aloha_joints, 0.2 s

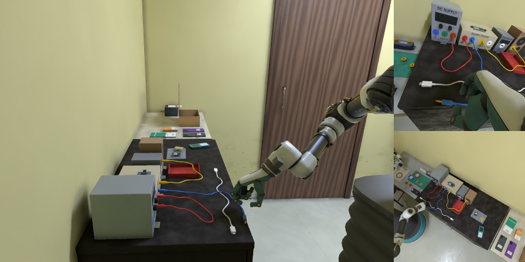R joints -47 59 127 -1 -41 96, 315 -351 34, 18 30 -94, 86 -52 0, 12, tips 17 28 106, 18 66 108, 6 43 74, -10 40 66, -22 39 59. Torso joints 456. Base. Camera 624 378 538, -18 -94 -30, -98 18 1
[-0.814, 1.038, 2.208, -0.016, -0.721, 1.681, 0.13, 0.017, 0.028, 0.106, 0.018, 0.066, 0.108, 0.006, 0.043, 0.074, -0.010, 0.040, 0.066, -0.022, 0.039, 0.059, 0.456, 0.000, 0.000, 0.000]

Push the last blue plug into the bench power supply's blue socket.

[-0.817, 1.029, 2.197, -0.017, -0.700, 1.673, 0.13, 0.017, 0.028, 0.106, 0.018, 0.067, 0.107, 0.006, 0.043, 0.073, -0.010, 0.040, 0.066, -0.022, 0.039, 0.059, 0.456, 0.000, 0.000, 0.000]
